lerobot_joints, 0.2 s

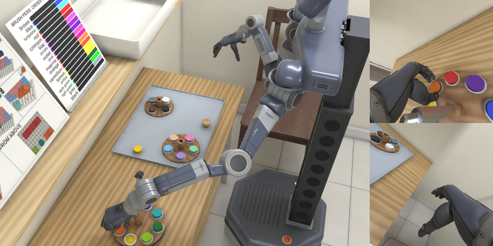R joints 6 12 33 119 16 -100 -33, 402 -341 118, 0 0 -100, 100 0 0, 96, tips 15 -12 123, 21 106 124, 4 106 125, -13 107 122, -28 104 102. L joints 63 65 -56 28 63 -48 -24, 538 668 49, 0 0 -100, -92 -38 0, 34, tips 15 -21 124, 24 -70 126, 6 -70 126, -10 -43 56, -22 -42 51. Torso joints 557. Base. Camera 63 1384 1357, 22 -68 -70, -95 -31 0
{"right_j1.pos": 5.6, "right_j2.pos": 12.4, "right_j3.pos": 33.0, "right_j4.pos": 119.1, "right_j5.pos": 16.3, "right_j6.pos": -99.6, "right_j7.pos": -32.7, "right_grip.pos": 100, "right_thumb_x.pos": 15.0, "right_thumb_y.pos": -12.0, "right_thumb_z.pos": 123.1, "right_index_x.pos": 21.1, "right_index_y.pos": 105.6, "right_index_z.pos": 124.2, "right_middle_x.pos": 4.0, "right_middle_y.pos": 106.3, "right_middle_z.pos": 125.3, "right_ring_x.pos": -12.5, "right_ring_y.pos": 106.7, "right_ring_z.pos": 121.6, "right_little_x.pos": -28.1, "right_little_y.pos": 104.4, "right_little_z.pos": 102.2, "left_j1.pos": 63.3, "left_j2.pos": 65.2, "left_j3.pos": -55.5, "left_j4.pos": 28.5, "left_j5.pos": 63.2, "left_j6.pos": -47.7, "left_j7.pos": -23.7, "left_grip.pos": 35, "left_thumb_x.pos": 14.6, "left_thumb_y.pos": -21.1, "left_thumb_z.pos": 124.5, "left_index_x.pos": 23.7, "left_index_y.pos": -70.1, "left_index_z.pos": 125.8, "left_middle_x.pos": 6.0, "left_middle_y.pos": -70.0, "left_middle_z.pos": 125.8, "left_ring_x.pos": -10.0, "left_ring_y.pos": -42.9, "left_ring_z.pos": 56.0, "left_little_x.pos": -22.0, "left_little_y.pos": -42.4, "left_little_z.pos": 50.9, "t1.pos": 556.8, "forward.pos": 0.0, "left.pos": 0.0, "turn_left.pos": 0.0}

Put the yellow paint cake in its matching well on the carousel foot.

{"right_j1.pos": 5.6, "right_j2.pos": 12.6, "right_j3.pos": 33.0, "right_j4.pos": 119.0, "right_j5.pos": 16.3, "right_j6.pos": -99.7, "right_j7.pos": -32.7, "right_grip.pos": 100, "right_thumb_x.pos": 14.9, "right_thumb_y.pos": -12.0, "right_thumb_z.pos": 123.1, "right_index_x.pos": 21.1, "right_index_y.pos": 105.6, "right_index_z.pos": 124.3, "right_middle_x.pos": 3.9, "right_middle_y.pos": 106.3, "right_middle_z.pos": 125.3, "right_ring_x.pos": -12.6, "right_ring_y.pos": 106.7, "right_ring_z.pos": 121.6, "right_little_x.pos": -28.2, "right_little_y.pos": 104.3, "right_little_z.pos": 102.2, "left_j1.pos": 63.5, "left_j2.pos": 66.8, "left_j3.pos": -59.5, "left_j4.pos": 33.8, "left_j5.pos": 62.2, "left_j6.pos": -49.9, "left_j7.pos": -16.1, "left_grip.pos": 55, "left_thumb_x.pos": 14.6, "left_thumb_y.pos": -12.6, "left_thumb_z.pos": 124.5, "left_index_x.pos": 23.7, "left_index_y.pos": -81.0, "left_index_z.pos": 125.8, "left_middle_x.pos": 6.0, "left_middle_y.pos": -80.4, "left_middle_z.pos": 125.7, "left_ring_x.pos": -10.0, "left_ring_y.pos": -41.4, "left_ring_z.pos": 59.5, "left_little_x.pos": -21.0, "left_little_y.pos": -39.9, "left_little_z.pos": 54.4, "t1.pos": 556.1, "forward.pos": 0.0, "left.pos": 0.0, "turn_left.pos": 0.0}
